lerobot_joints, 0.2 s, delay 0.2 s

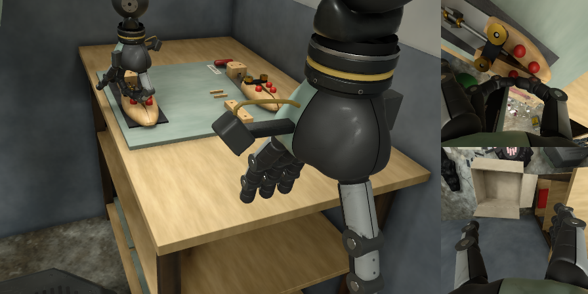R joints 6 120 -20 107 -67 25 15, 374 -569 219, 0 0 -100, 0 100 0, 126, tips 0 -75 145, 23 74 147, 0 74 147, -23 74 147. L joints 101 18 -118 126 -67 -4 -46, 362 89 56, -2 5 -100, 49 -87 -5, 0, tips 0 10 127, 23 -103 129, 0 -6 128, -23 -98 133. Torso joints 746. Base. Camera 182 -767 467, 38 76 -53, 91 -41 6
{"right_j1.pos": 5.5, "right_j2.pos": 119.6, "right_j3.pos": -20.2, "right_j4.pos": 106.7, "right_j5.pos": -67.5, "right_j6.pos": 24.5, "right_j7.pos": 14.9, "right_grip.pos": 100, "right_thumb_x.pos": 0.0, "right_thumb_y.pos": -75.3, "right_thumb_z.pos": 145.1, "right_index_x.pos": 23.0, "right_index_y.pos": 73.6, "right_index_z.pos": 146.7, "right_middle_x.pos": 0.0, "right_middle_y.pos": 73.7, "right_middle_z.pos": 146.7, "right_ring_x.pos": -23.0, "right_ring_y.pos": 73.7, "right_ring_z.pos": 146.7, "left_j1.pos": 101.3, "left_j2.pos": 17.7, "left_j3.pos": -117.5, "left_j4.pos": 126.4, "left_j5.pos": -67.1, "left_j6.pos": -3.8, "left_j7.pos": -45.7, "left_grip.pos": 0, "left_thumb_x.pos": 0.0, "left_thumb_y.pos": 9.5, "left_thumb_z.pos": 127.4, "left_index_x.pos": 23.0, "left_index_y.pos": -102.9, "left_index_z.pos": 128.8, "left_middle_x.pos": 0.0, "left_middle_y.pos": -5.7, "left_middle_z.pos": 128.2, "left_ring_x.pos": -23.0, "left_ring_y.pos": -98.0, "left_ring_z.pos": 133.2, "t1.pos": 745.7, "forward.pos": 0.0, "left.pos": 0.0, "turn_left.pos": 0.0}

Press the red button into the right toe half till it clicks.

{"right_j1.pos": 5.4, "right_j2.pos": 119.7, "right_j3.pos": -19.9, "right_j4.pos": 106.6, "right_j5.pos": -67.6, "right_j6.pos": 24.7, "right_j7.pos": 15.0, "right_grip.pos": 100, "right_thumb_x.pos": 0.0, "right_thumb_y.pos": -75.3, "right_thumb_z.pos": 145.1, "right_index_x.pos": 23.0, "right_index_y.pos": 73.6, "right_index_z.pos": 146.8, "right_middle_x.pos": 0.0, "right_middle_y.pos": 73.6, "right_middle_z.pos": 146.8, "right_ring_x.pos": -23.0, "right_ring_y.pos": 73.6, "right_ring_z.pos": 146.8, "left_j1.pos": 101.8, "left_j2.pos": 18.3, "left_j3.pos": -117.3, "left_j4.pos": 126.8, "left_j5.pos": -67.4, "left_j6.pos": -3.3, "left_j7.pos": -45.7, "left_grip.pos": 0, "left_thumb_x.pos": 0.0, "left_thumb_y.pos": 7.5, "left_thumb_z.pos": 128.8, "left_index_x.pos": 23.0, "left_index_y.pos": -102.2, "left_index_z.pos": 129.1, "left_middle_x.pos": 0.0, "left_middle_y.pos": -7.4, "left_middle_z.pos": 131.0, "left_ring_x.pos": -23.0, "left_ring_y.pos": -102.9, "left_ring_z.pos": 128.6, "t1.pos": 744.4, "forward.pos": 0.0, "left.pos": 0.1, "turn_left.pos": 0.0}
